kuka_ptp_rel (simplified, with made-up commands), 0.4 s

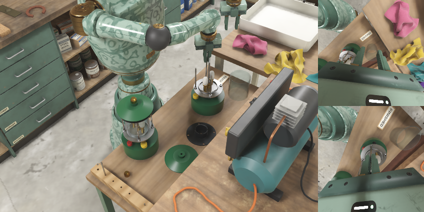R joints 95 -9 -102 81 -116 93 -73, 384 117 235, -1 0 -100, 71 70 -1, 4. L joints 107 67 -102 122 125 -104 37, 390 303 308, 1 0 -100, 76 65 0, 35. Torso joints 389. Base. Camera 1049 -919 1209, -48 50 -72, 77 64 -6

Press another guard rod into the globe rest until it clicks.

R: PTP_REL {A1 -2.27, A2 -0.13, A3 -0.04, A4 -0.96, A5 -1.99, A6 -0.05, A7 -0.37}
R: GRIP(0.5)
L: PTP_REL {A1 -0.43, A2 -0.10, A3 -0.07, A4 -0.21, A5 -0.44, A6 0.36, A7 -0.27}
SET_torso({t1 2.1})
